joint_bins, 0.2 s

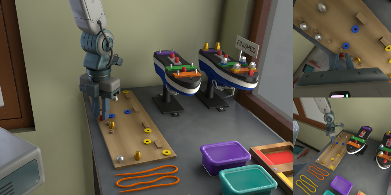R joints -1 39 -2 123 3 18 -9, 472 -7 789, 1 0 -100, 10 -100 1, 20. Torso joints 510. Base. Camera -107 -527 1229, 76 47 -44, 54 -84 3

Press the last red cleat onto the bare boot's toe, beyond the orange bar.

128 130 128 127 128 126 128 47 128 128 128 128
